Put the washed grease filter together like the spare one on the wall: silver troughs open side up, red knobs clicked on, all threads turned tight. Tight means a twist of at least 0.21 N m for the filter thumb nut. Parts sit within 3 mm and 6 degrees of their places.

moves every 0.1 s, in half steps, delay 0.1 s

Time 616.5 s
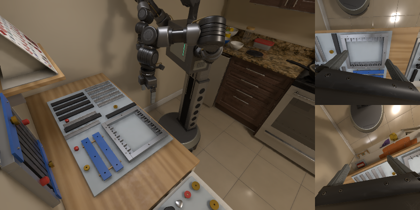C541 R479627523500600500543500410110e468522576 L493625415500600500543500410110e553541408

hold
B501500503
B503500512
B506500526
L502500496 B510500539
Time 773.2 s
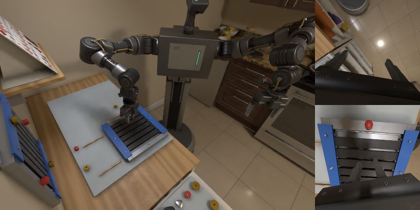C541 R464670412494600504551500586034e423576438 L628625383500600500600500492110e664542432

R397500438501468510500
R397500435501468510500
R397500435501466510500e504494497
R398500436501466510500e508494493
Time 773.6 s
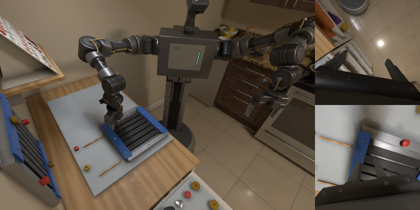C541 R443670399487599505531499595034e421576440 L628624383500600500600500492110e664542432

R397500433500466509500e513494489
R399500434500466509500e515502485
R399500434500466509500
R399502434500466509500
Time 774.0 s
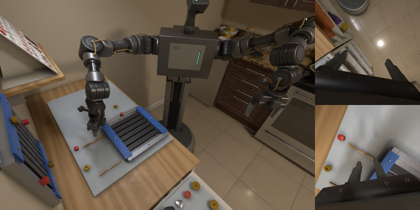C541 R425670387482598502511500599034e423575438 L628624383500600500600500492110e664541432

R400506432499468511500e520542476
R412518439497470510500e521558473
R428532452498476508500e523564474
R455538469499484506500e521556477
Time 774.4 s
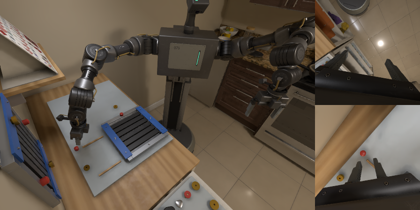C541 R403672373476597497486500599034e427582433 L628625383500600500600500492110e664541432

R481538485
R498526495
R501510498
hold
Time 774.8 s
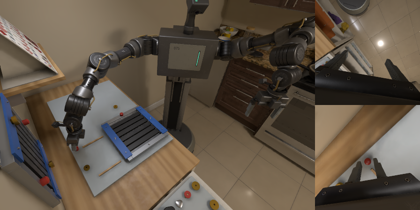C541 R399678370474597496482500598034e431591430 L628624383500600500600500492110e664542432

hold
hold
R500512500
R500522500
R500528500
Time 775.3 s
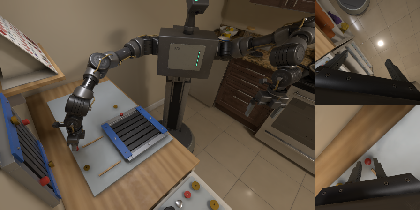C541 R399679370474596495482500598034e431592430 L628624383500600500600500492110e664542432

R500524500
R500520500
R502512501
hold
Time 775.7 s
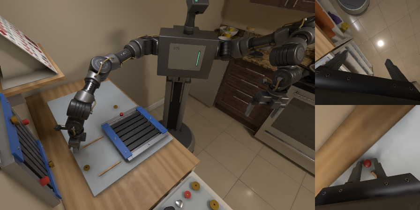C541 R399684370474597495482500598034e432595429 L628624383500600500600500492110e664542432

R500500500
hold
R500500500500500500477
hold
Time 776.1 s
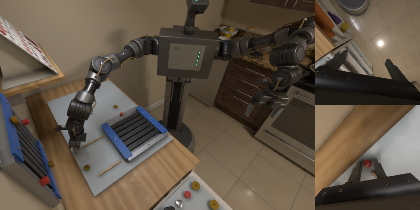C541 R399685370474596495482500598034e432596429 L628624383500600500600500492110e664542432

hold
hold
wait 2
R500490500
R500472500
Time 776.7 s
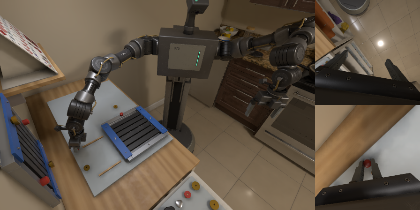C541 R399685370474596495482500598021e432596429 L628624383500600500600500492110e664542432

R509450500498498499500
R524436502500494500500
R550438504501488498500
R580452507501482498500
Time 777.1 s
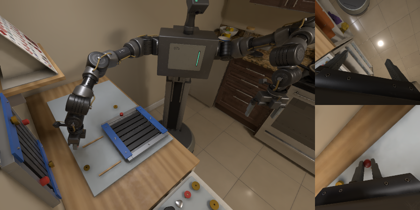C541 R401676370474596494480500598021e429589431 L628625383500600500600500492110e664542432

R603470508500476500500
R614484507500472500500
R619496507501472498500e510480494
R621500507501474498500
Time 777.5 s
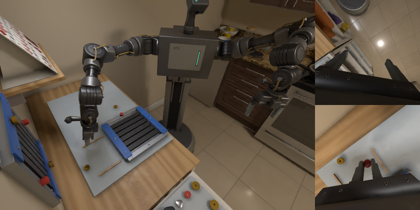C541 R420669372475596490465500594021e426581434 L628624383500600500600500492110e664542432

R621500507500474500500
R621500507500472500500
R619500507501472498500
R619500507501472498500
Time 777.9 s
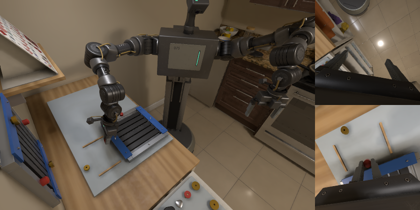C541 R441669373477596486450500587021e431579431 L628625383500600500600500492110e664542432

R621500508500472500500e554490468
R621500508500472500500
R621500508500472500500
R619502507501472498500e574482468
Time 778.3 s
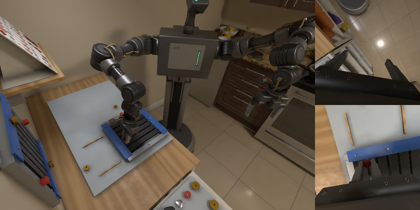C541 R469669375481596482432500573021e441578424 L628624383500600500600500492110e664541432

R610508507501474498500e575484470
R596512507500478500500e568492475
R571520507500484500500
R542526502500490500500
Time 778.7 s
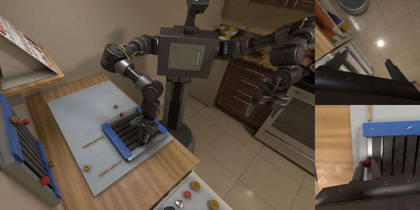C541 R491671376484597479420500560021e456576418 L628625383500600500600500492110e664542432

R516522500
R503512499
hold
R499500502
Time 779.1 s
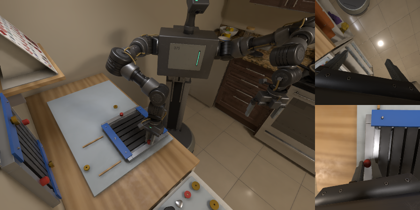C541 R497675377485597479417500556021e460578416 L628625383500600500600500492110e664542432

hold
hold
R500502500
R499506502
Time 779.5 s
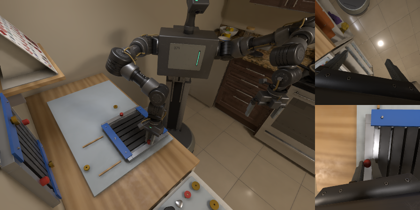C541 R497675377485597478417500556021e460578417 L628625383500600500600500492110e664542432

R501510503
R501512503
R500514500
R500518500
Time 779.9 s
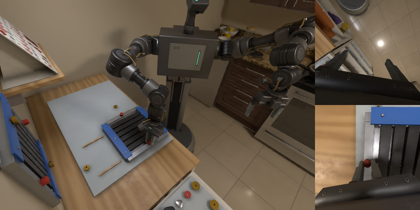C541 R497676377485596478418500557021e460580416 L628624383500600500600500492110e664542432

R500522500
R500520500
R500522500
R500526500
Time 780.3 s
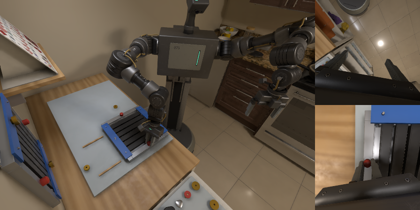C541 R497678377485596478418500557021e461581416 L628624383500600500600500492110e664541432

R500528500
hold
hold
R500514500
R500506500
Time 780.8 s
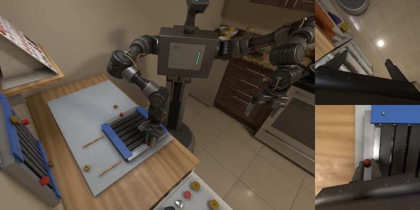C541 R497679377484596477418500557021e461582416 L628624384500600500600500492110e664542432

R502498501
R502494501
hold
hold
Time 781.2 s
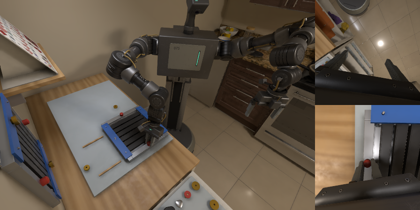C541 R497679377485597479417500556021e461582416 L628625383500600500600500492110e664542432

R502494501500500500513
hold
hold
R499500502
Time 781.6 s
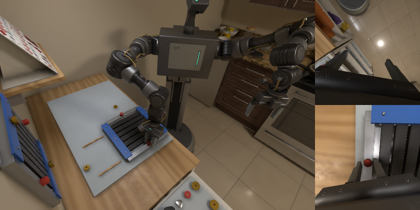C541 R497678377485596478417500556034e461581416 L628624383500600500600500492110e664541432

R497498501
R498484499
R498468499500500500503
R485462494
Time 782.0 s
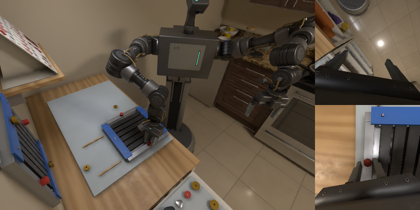C541 R497676377485597479417500556034e460580416 L628625383500600500600500492110e664542432

R465464488497498501500
R437474473494496503500
R414484462493496505500e453484520
R398492456493496505500
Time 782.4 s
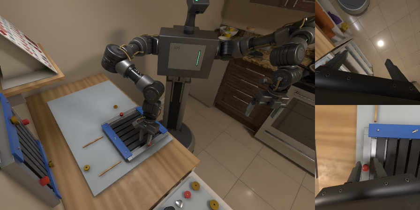C541 R488670373484596476416500555037e455576419 L628624383500600500600500492110e664542432

R395494455491494504500
R393498454490494506500
R393498454490494506500
R393498454490494506500
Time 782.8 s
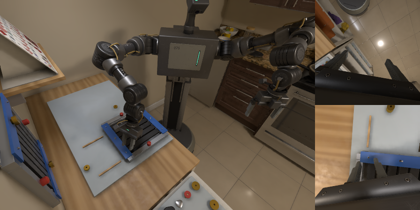C541 R467669364482593470414500552037e444575423 L628624383500600500600500492110e664541432

R393498454490496506500e453522524
R393500454490496506500
R395500455490494506500
R396502453490494506500
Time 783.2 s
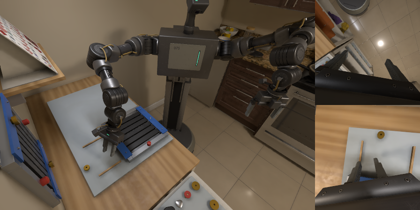C541 R445669354480591463413500549037e434579428 L628625383500600500600500492110e664542432

R399510455490496506500e474538515
R412524461491496504500e483544507
R429536471494496503500
R460542481
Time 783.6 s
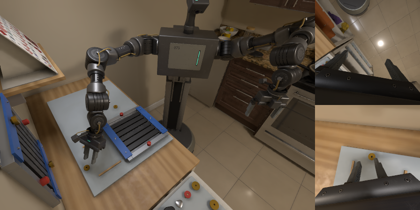C541 R426672346478588457411500546037e430585431 L628625383500600500600500492110e664541432

R485536490497500501500
R501524498497500501500
R502508501
hold
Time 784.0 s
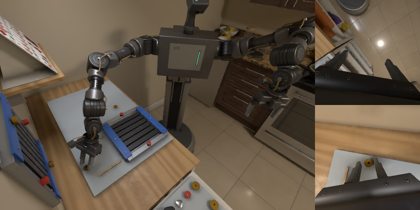C541 R422678344478587456411500545037e430591430 L628625383500600500600500492110e664542432

hold
hold
R500510500
R500522500
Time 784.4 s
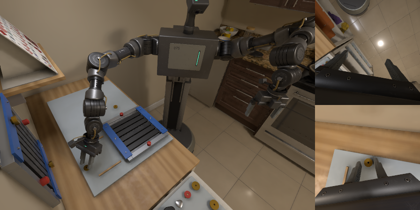C541 R422678344477587455411500545037e430591430 L628624383500600500600500492110e664542432

R499528502
R500526500
R499520502
R500510500500500500484
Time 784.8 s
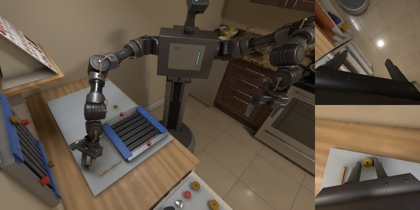C541 R422683344477587455411500545037e431594430 L628624383500600500600500492110e664542432

R500502500
hold
hold
hold
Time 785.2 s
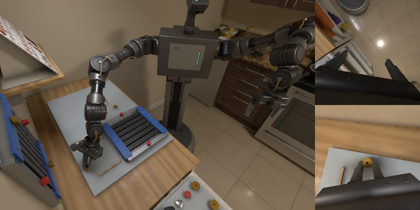C541 R422684344477587455411500545025e431595430 L628624383500600500600500492110e664542432

hold
R500498500500500500493
R500482500500500500504
R501462503500498500500
R506440510500488500500
R515430522500474500500
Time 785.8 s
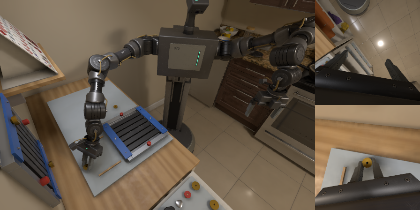C541 R422681344478587455411500545025e430593430 L628625383500600500600500492110e664542432

R530436537500454500500
R543456555501434498500
R550476568501420498500e425486580
R553490574501412498500e433498577
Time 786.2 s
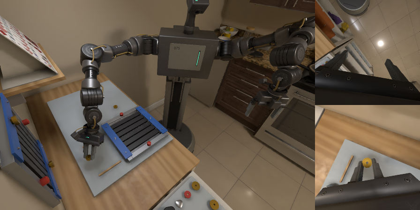C541 R427669351491587451401499517025e419583440 L628625383500600500600500492110e664542432

R556498578500410500500e449498565
R556502581501408498500e463494552
R558502582501408498500e470504543
R556502582501410498500
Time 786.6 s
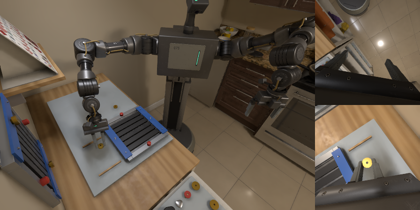C541 R438667366521587455410499457025e408582453 L628624383500600500600500492110e664542432

R548508576501420498500
R537512561501434498500
R526522541501456498500
R515524522500476500500
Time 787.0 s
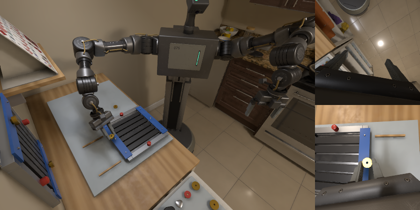C541 R447669381542587472445500416025e406583457 L628624383500600500600500492110e664542432

R506518510
hold
hold
hold
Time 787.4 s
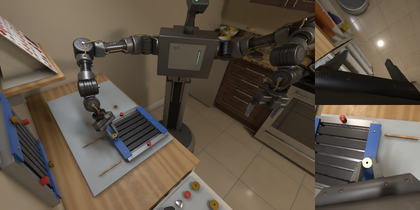C541 R450672384545587477455500411025e406584456 L628625383500600500600500492110e664542432

hold
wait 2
R498498499
hold
hold
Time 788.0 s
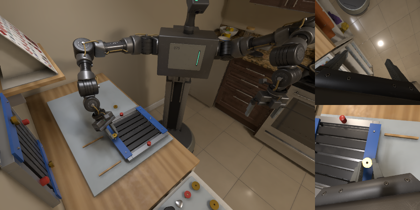C541 R449672384545587477455500411025e406584456 L628624383500600500600500492110e664542432

R501500498
hold
R500500500
R499502502
R501504503
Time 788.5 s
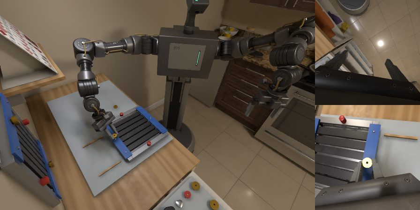C541 R449672383545587477455500411025e406584456 L628625383500600500600500492110e664542432

R502506501
R500510500
R500512500
R500516500
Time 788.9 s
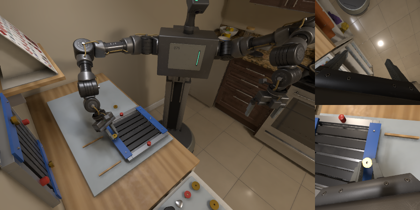C541 R449673384544587477455500411025e406585456 L628624383500600500600500492110e664542432

R500514500
hold
hold
R501502498500500500510
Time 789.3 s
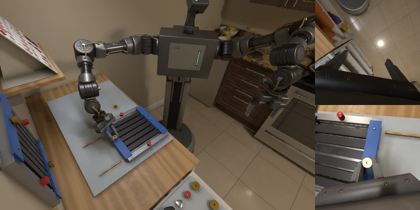C541 R449675384545587477455500411025e407586455 L628624383500600500600500492110e664542432

R501502498500500500509
hold
hold
R500500500505500507500
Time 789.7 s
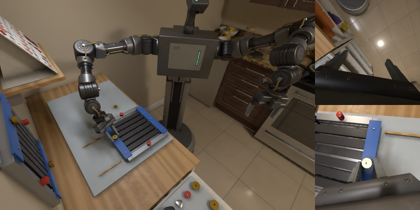C541 R449676383545587477455500411034e407586455 L628625383500600500600500492110e664542432

R499502502511500522500e521488470
R501502498517498536500
R502504501524498547500
R501502498525500550500e576470418
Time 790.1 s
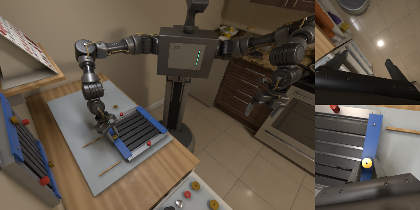C541 R449676384529594485455500411034e411584450 L628624383500600500600500492110e664541432

R500500500524502547500
R499498502518500535486e563496443
R497498501510500519500
hold
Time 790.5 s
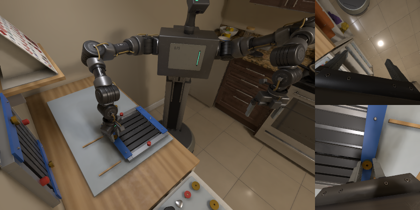C541 R450676383503600498455500411030e425579435 L628625383500600500600500492110e664541432

hold
R496502500500518500500
R497502501500548500493
R497502501500580500504
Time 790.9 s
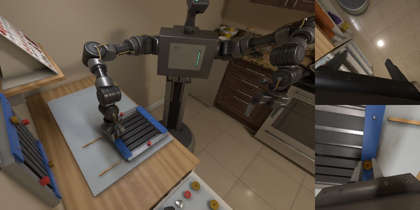C541 R450676384500600500448500415025e427580434 L628624383500600500600500492110e664541432

R497502501500602500500
R497502501500614500500
R497502501500616500500e497518501
R497502501500618500500
